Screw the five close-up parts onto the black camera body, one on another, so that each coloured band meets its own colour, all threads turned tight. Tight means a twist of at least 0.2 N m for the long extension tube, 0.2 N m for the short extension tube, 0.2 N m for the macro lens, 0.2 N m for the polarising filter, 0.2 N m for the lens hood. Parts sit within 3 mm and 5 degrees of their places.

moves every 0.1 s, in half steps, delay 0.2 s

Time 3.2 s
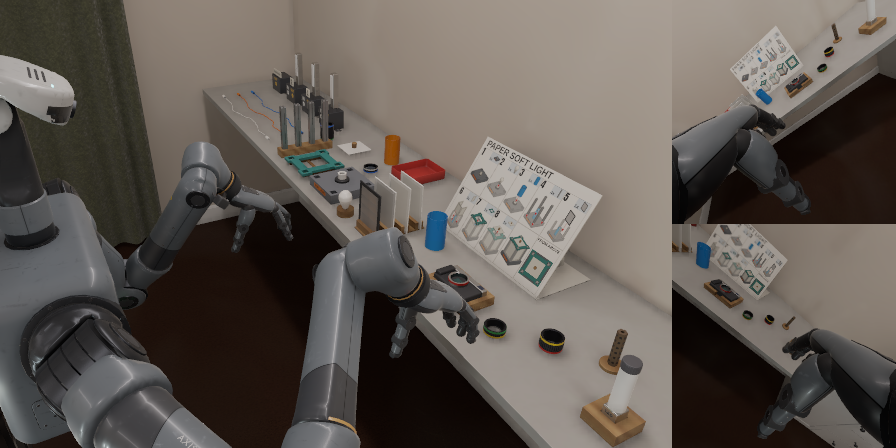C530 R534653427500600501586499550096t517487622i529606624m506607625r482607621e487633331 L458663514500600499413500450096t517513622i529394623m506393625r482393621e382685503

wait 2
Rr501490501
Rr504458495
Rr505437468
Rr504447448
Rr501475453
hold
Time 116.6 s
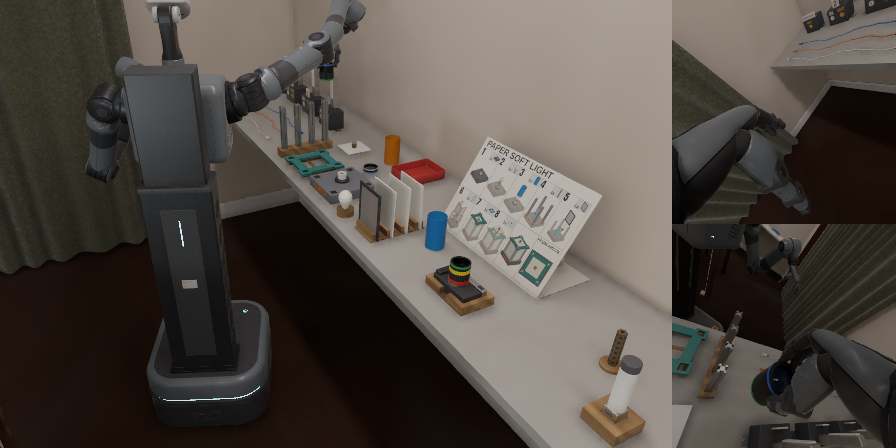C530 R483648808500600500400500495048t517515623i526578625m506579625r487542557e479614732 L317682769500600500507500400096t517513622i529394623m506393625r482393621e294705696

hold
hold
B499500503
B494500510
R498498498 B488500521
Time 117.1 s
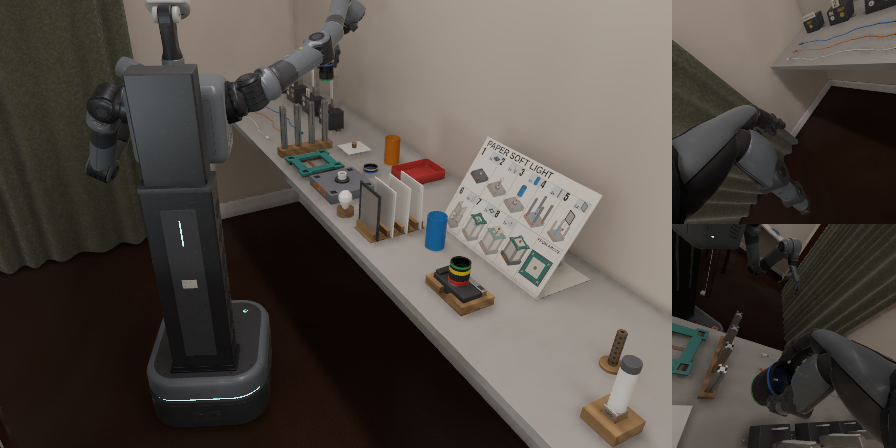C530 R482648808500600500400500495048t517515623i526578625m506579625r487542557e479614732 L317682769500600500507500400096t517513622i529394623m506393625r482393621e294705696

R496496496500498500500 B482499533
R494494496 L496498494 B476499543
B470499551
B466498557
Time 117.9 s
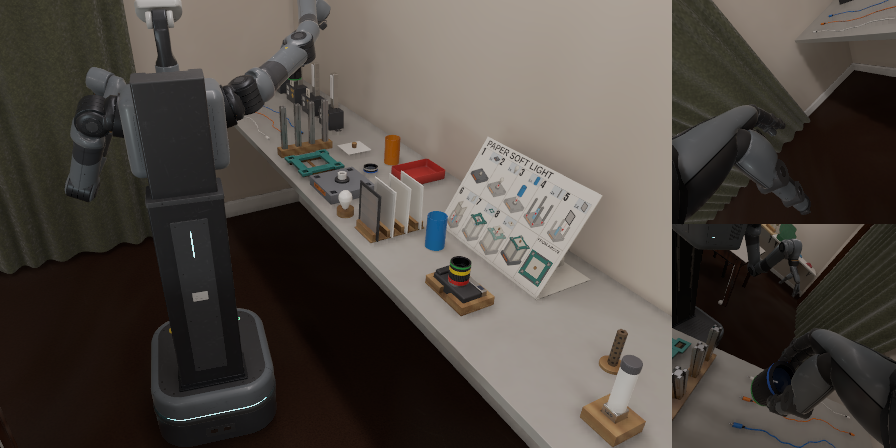C530 R447648810500600500404500471048t517515623i526578625m506579625r487542557e462614736 L296683733500600500530500405096t517513622i529394623m506393625r482393621e291705656

L500498498 B456497576
B457497574
B458497573
B461497568
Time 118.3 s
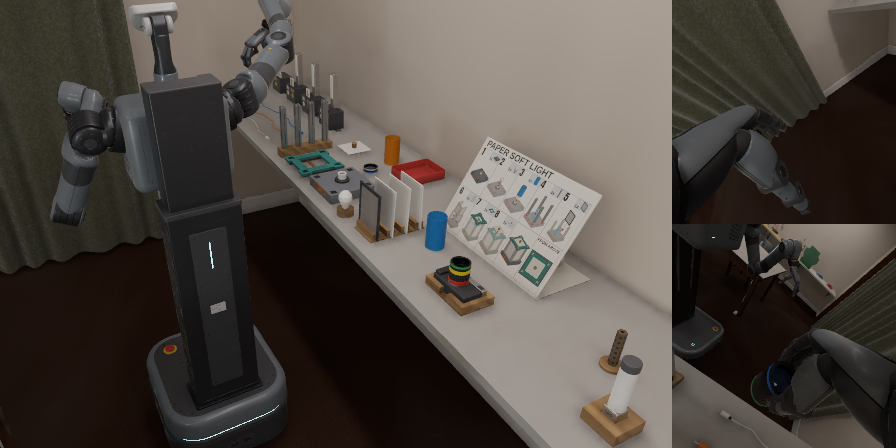C530 R412648804500600500414500449048t517515623i526578625m506579625r487542557e445614735 L284683693501600500552500414096t517513622i529394623m506393625r482393621e297705617

B464498562
B468498554
R504500502 L502500502 B473498547
L502500502 B478499538
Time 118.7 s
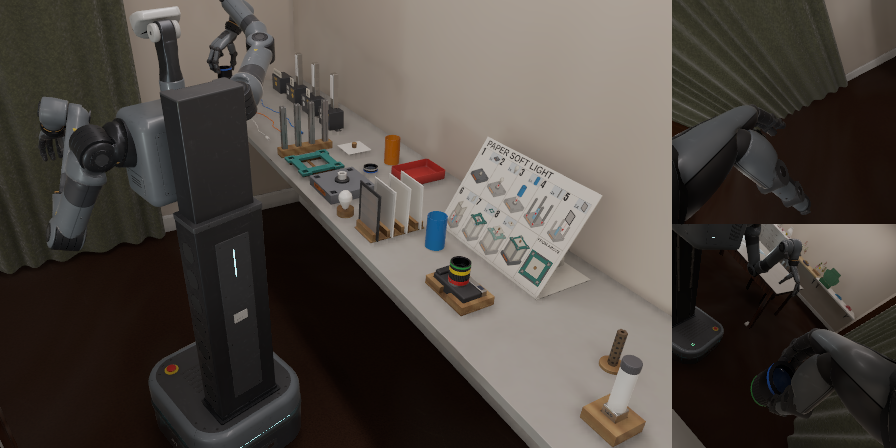C530 R381648789500600500428500430048t517515623i526578625m506579625r487542557e428614729 L282682651501600500570500429096t517513622i529394623m506393625r482393621e314705578

R500500502 B484499527
R502500502 L500500504 B490499517
R504500504 L500500506
L500502504 B500499499
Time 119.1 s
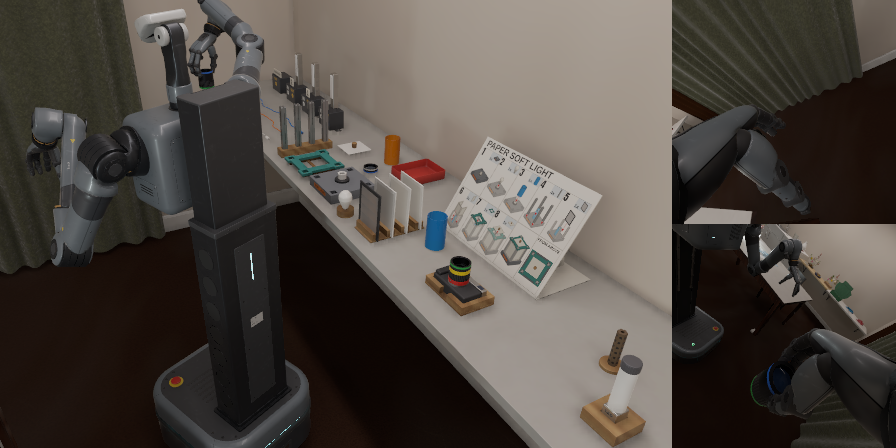C530 R370648780500600500436500424048t517515623i526578625m506579625r487542557e423614726 L285682633500600501577500436096t517513622i529394623m506393625r482393621e322705566

B501499493
B500499488
B500499481
B500499474
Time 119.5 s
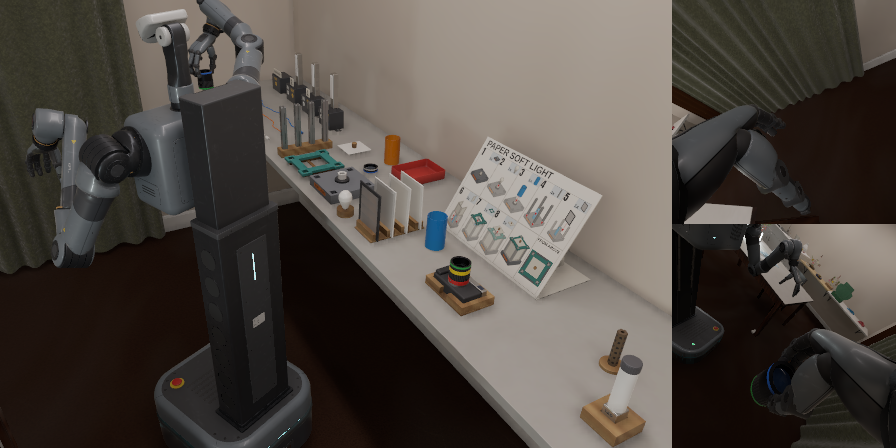C530 R370648781500600500436500423048t517515623i526578625m506579625r487542557e423614726 L286683633501600500577500436096t517513622i529394623m506393625r482393621e323705566

R504498500 B500499468
B500499464
R502498498500502500500 L500498502 B500499458
B500499453
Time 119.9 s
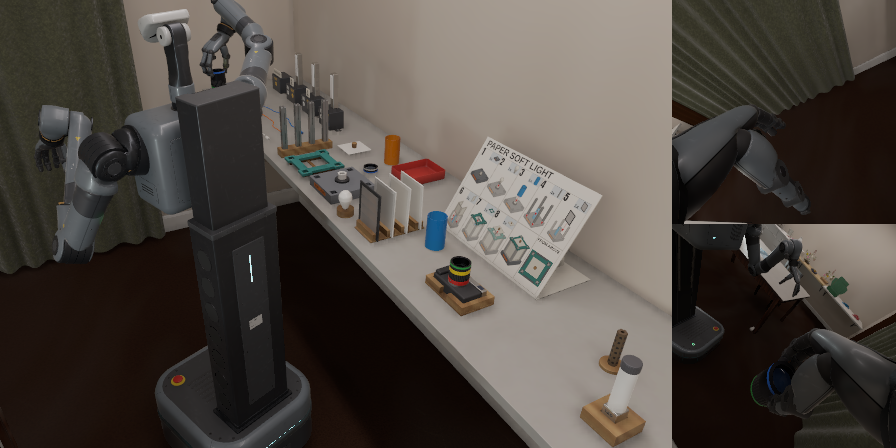C530 R387648783500600500429500429048t517515623i526578625m506579625r487542557e436614723 L289683644501600500571500430096t517513622i529394623m506393625r482393621e319705575

R502498498 B500499448
B499499445
L502500500 B499499440
B500499436
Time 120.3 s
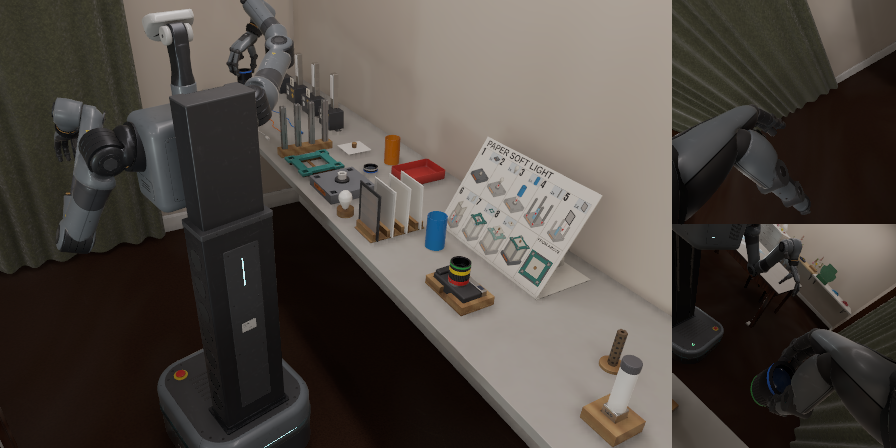C530 R415648784500600500419500441048t517515623i526578625m506579625r487542557e456614717 L297682661501600500560500420096t517513622i529394623m506393625r482393621e316705589

R502496498 B500499432
B499499429
B499499426
B499499423
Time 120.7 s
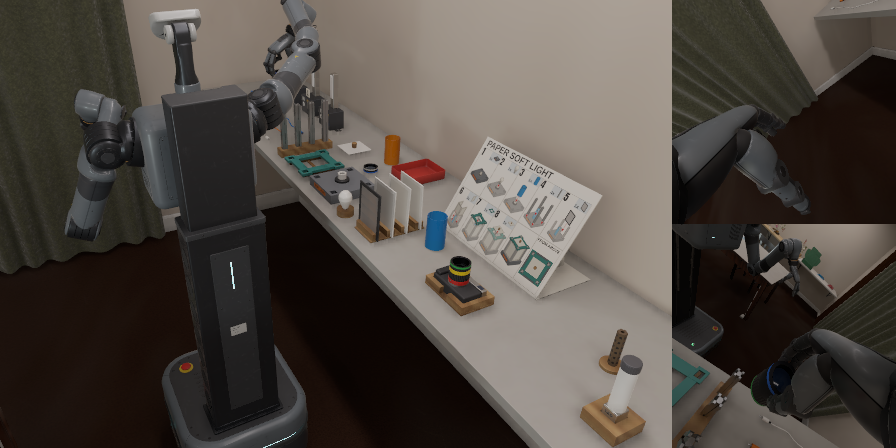C530 R451648779500600500409500459048t517515623i526578625m506579625r487542557e479614704 L311682682501600500543500409096t517513622i529394623m506393625r482393621e316705608

B499499420
R502498498 B499499418
B499499416
B499499416
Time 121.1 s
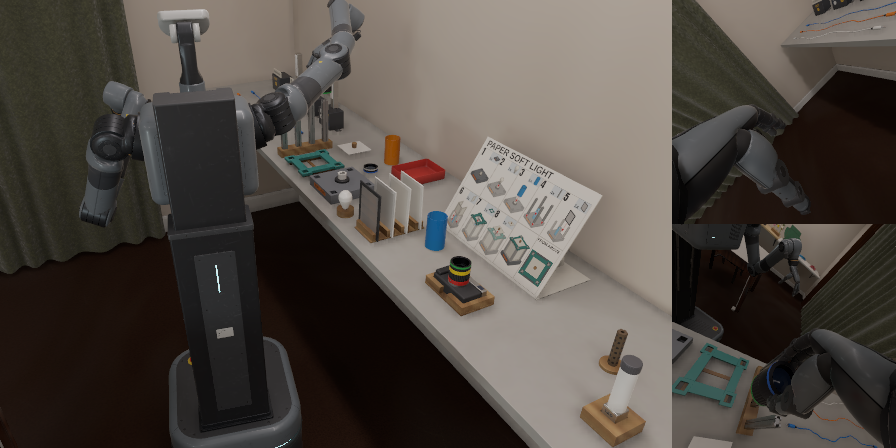C530 R492648763500600500402500482048t517515623i526578625m506579625r487542557e502614684 L333682702501600500520500402096t517513622i529394623m506393625r482393621e321705630

B499499416
L500500498 B499499415
B499499415
B499499416
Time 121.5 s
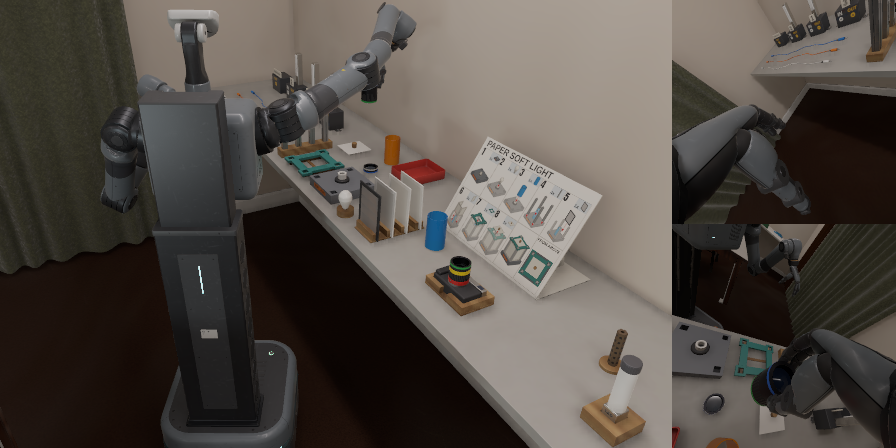C530 R527648740500600500400500504048t517515623i526578625m506579625r487542557e516614664 L358682716500600500497500400096t517513622i529394623m506393625r482393621e328705646

B499499417
B499499418
B499498419
B499498422
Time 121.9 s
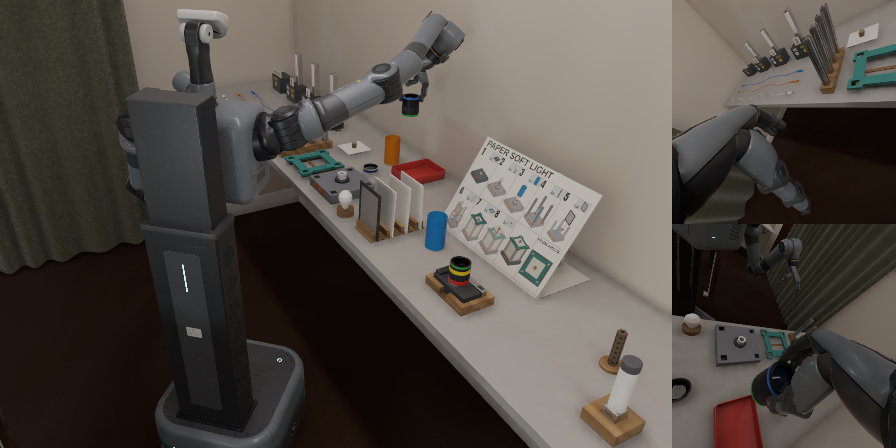C530 R562648700500600500405500533048t517515623i526578625m506579625r487542557e531614626 L394683725500600500469500405096t517513622i529394623m506393625r482393621e346705669

B499498425
B498498428
Rt503521497r500501499 B498498431
B499498435
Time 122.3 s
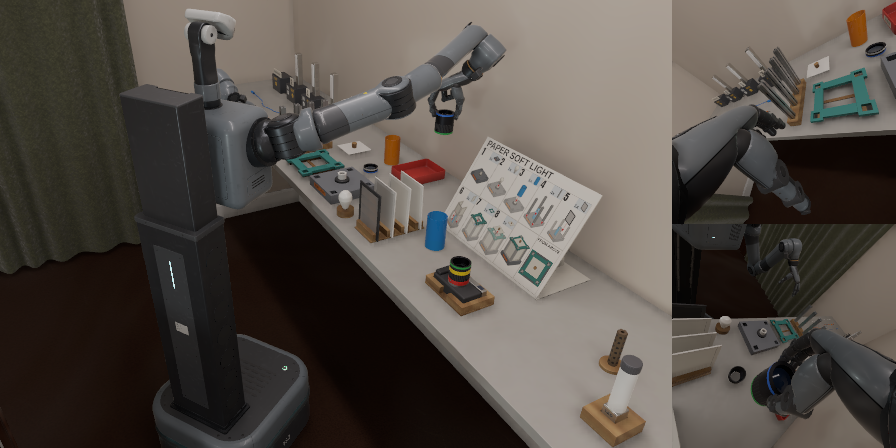C530 R581648660500600500416500554048t517515623i526578625m506579625r487542557e533614597 L424683725500600499447500415096t517513622i529394623m506393625r482393621e364705681

R498498502 B499498439
B498498444
L498500502 B498498448
B498498452
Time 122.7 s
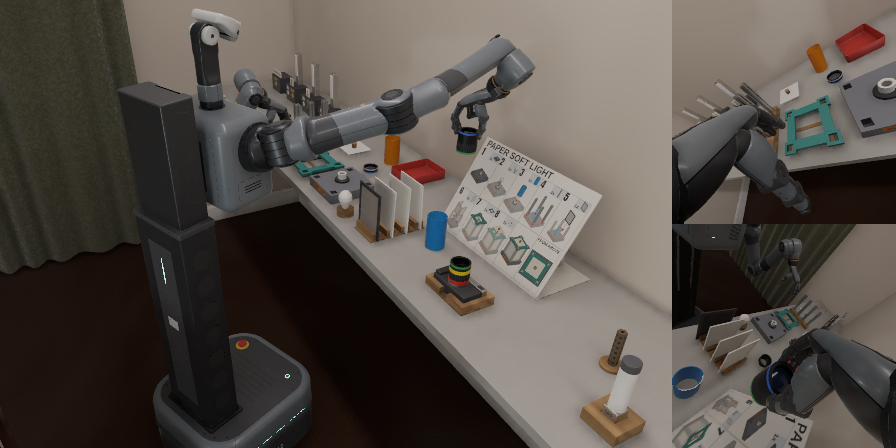C530 R589648629500600500427500568048t518514624i526578625m506579625r486543556e532614578 L446682720500600500433500426096t517513622i529394623m506393625r482393621e376705687

R498496500 B498498457
L498500500 B498498462
B498497467
B499497473
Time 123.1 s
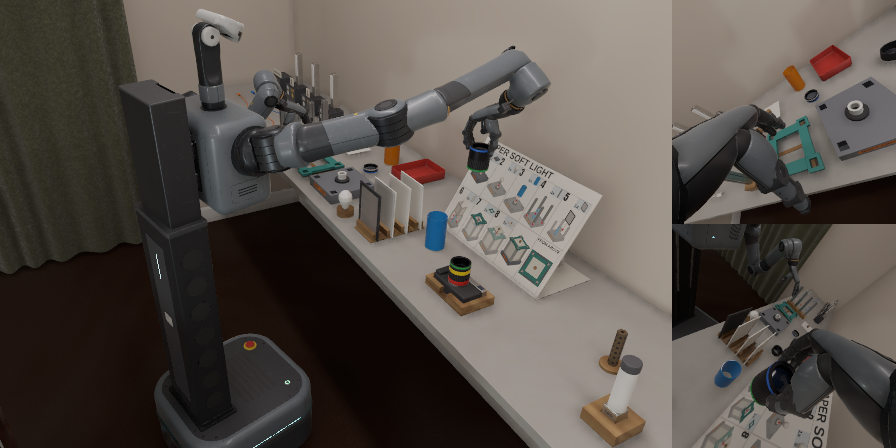C530 R591648599500600500439500579048t518515624i526578625m506579625r486543556e526614557 L464682712500600500422500438096t517513622i529394623m506393625r482393621e392705690

R498496502 B499497479
L498500502 B499497485
R498498506 B499497491
Rt501521496m500489497
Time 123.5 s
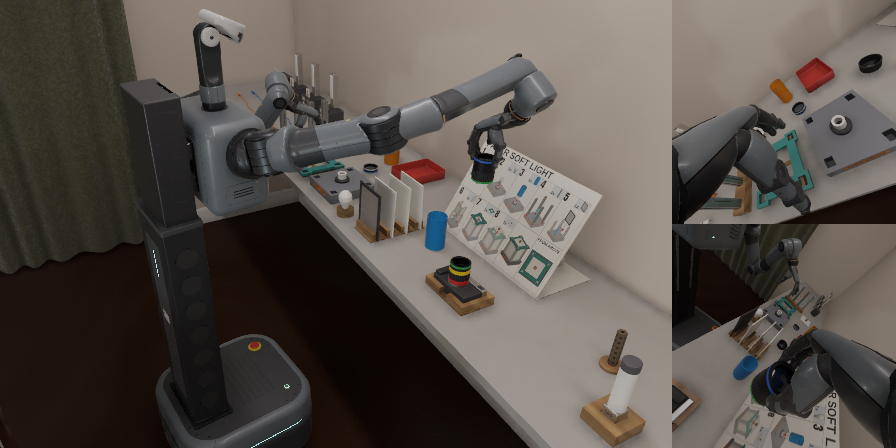C530 R590648585500600500445500584048t518515624i526578625m506579625r486543556e522614549 L473683707500600500417500444096t517513622i529394623m506393625r482393621e398705691

L498500502
hold
hold
hold
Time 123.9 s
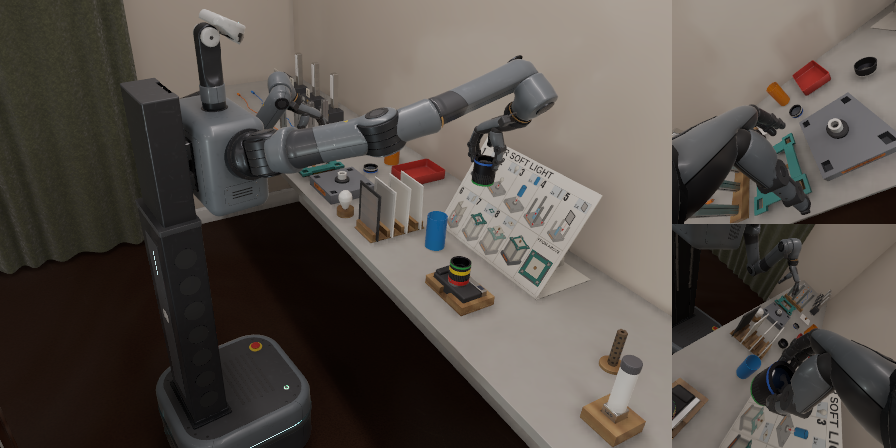C530 R590648583500600500446500584048t518514624i526578625m506579625r486543556e522614548 L474683707500600500417500445096t517513622i529394623m506393625r482393621e398705691

R494500492500494500500 B500500500
R491506482500488500500
R485516469500480500500
R479526457500472498500
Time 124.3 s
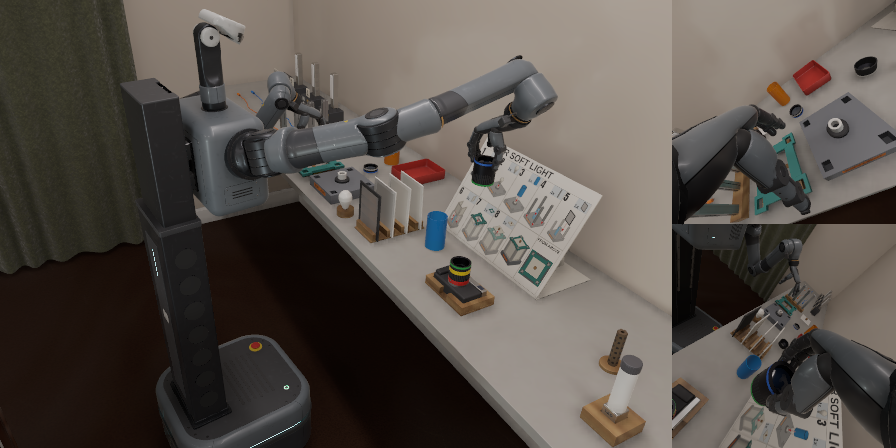C530 R589649582500600500443500582048t518514624i526578625m506579625r486543556e522615547 L474683707500600499417500445096t517513622i529394623m506393625r482393621e398705691

R474536445500462498500
R470546435500454500500t500521496i500491499e491502474
R470550433500452500500e487484480
R470550435500452500500e483480481
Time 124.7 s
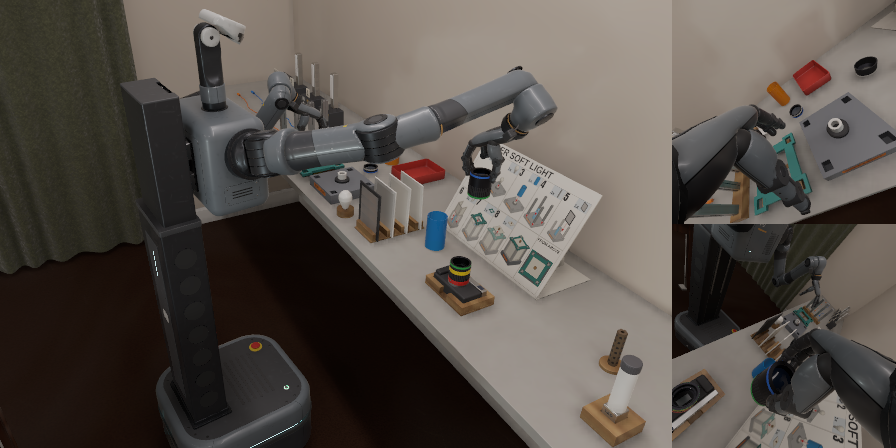C530 R585654573501600500428500570048t518514624i526578625m506579625r486543556e520617542 L474683707500600499417500445096t517513622i529394623m506393625r482393621e398705691

R468552435498452500500e483488477
R470552437498454500500e485500471
R474546443500458500500e485506469
R480540453500466500500e487508474
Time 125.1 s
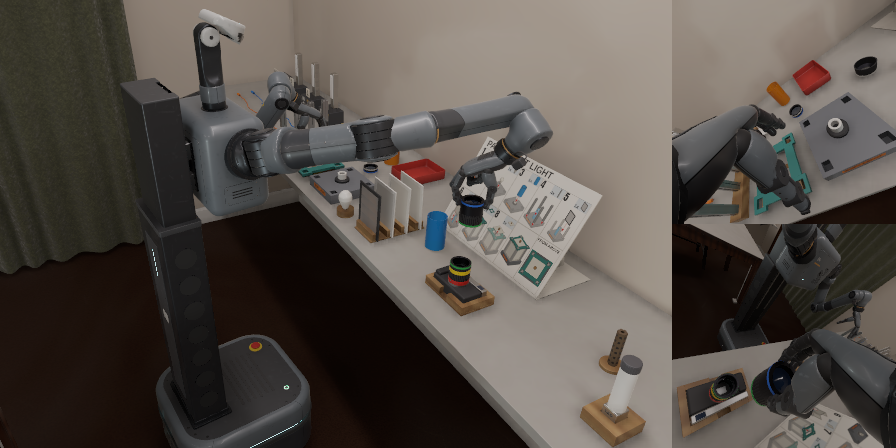C530 R578666559500600500408500539048t516515624i526578625m506579625r486543556e517614537 L474683707500600499417500445096t517513622i529394623m506393625r482393621e398705691

R485530467498474500500e491506482
R491520482498484500500e492502490
R496508492500492500500
R498500498
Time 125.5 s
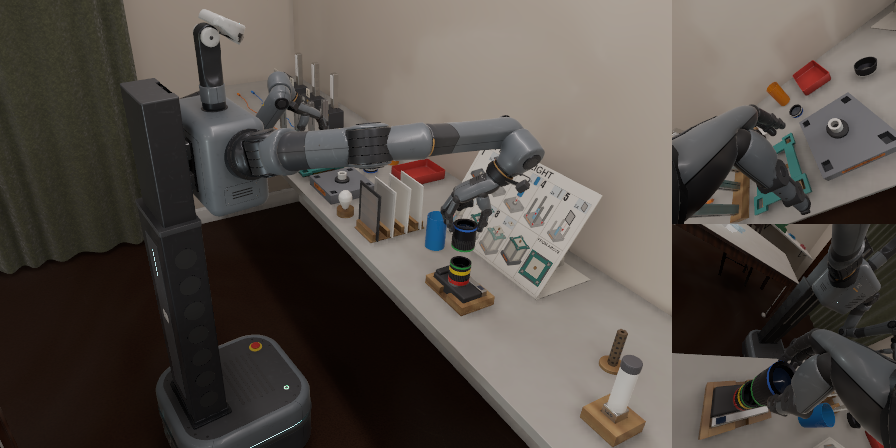C530 R573676548500600500401500513048t516515624i526578625m506579625r486543556e514615531 L474682707500600500417500445096t517513622i529394623m506393625r482393621e398705691

hold
hold
hold
hold
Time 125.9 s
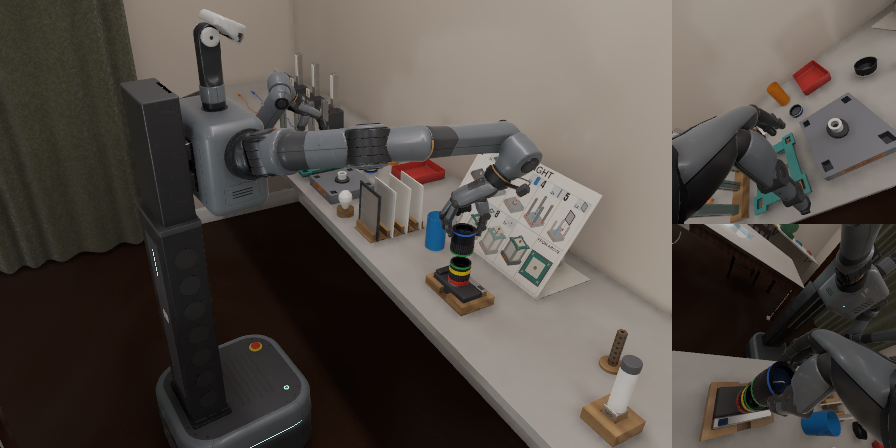C530 R573677547500600500400499509048t516515624i526578625m506579625r486543556e514615531 L474683707500600499417500445096t517513622i529394623m506393625r482393621e398705691

Rt503521497i500490499
R500496500
hold
R500498500500500498500
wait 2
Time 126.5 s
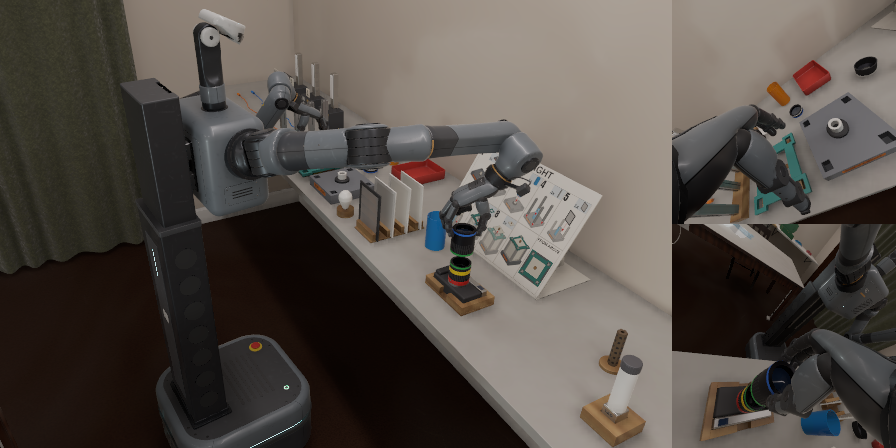C530 R573677547500600500400500509048t517515624i526578625m506579625r486543556e514615531 L474683707500600499417500445096t517513622i529394623m506393625r482393621e398705691

R502510502
R504524504
R502530504
R500528504
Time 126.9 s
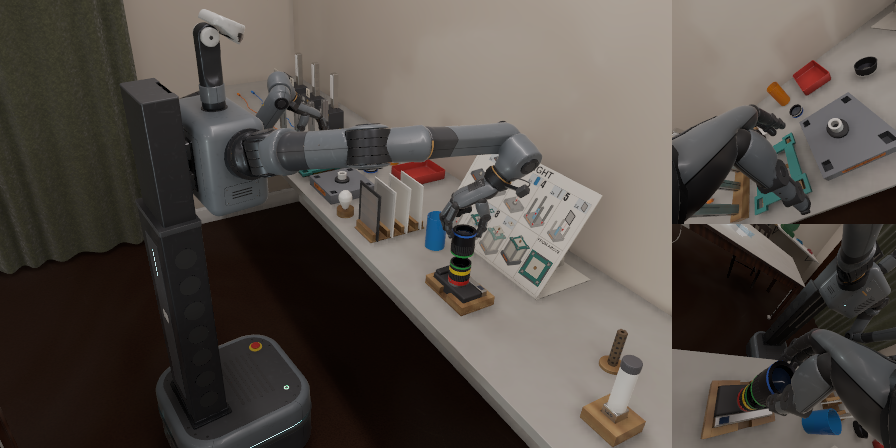C530 R573680547500600500400500509048t517515624i526578625m506579625r486543556e515616531 L473683707500600500417500445096t517513622i529394623m506393625r482393621e398705691

R500520502
R500514500
R500508500500506500500
R500502500500516500500
